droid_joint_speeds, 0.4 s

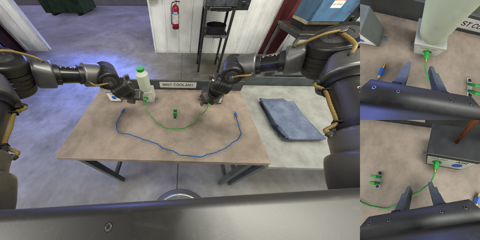R joints 103 25 -121 98 -50 -12 -38, 626 -182 104, 39 11 -91, 32 -95 3, 42. L joints 99 28 -120 91 -45 -20 -37, 685 221 97, 55 -6 -84, -12 -99 0, 45. Torso joints 709. Camera 125 -4 606, 60 -3 -80, -5 -100 0

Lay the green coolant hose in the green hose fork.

[-0.01, 0.00, -0.02, 0.10, 0.26, 0.35, -0.93, 0.57, 0.06, 0.36, -0.07, 0.24, 0.10, 0.04, -0.27, 0.56, 0.004]
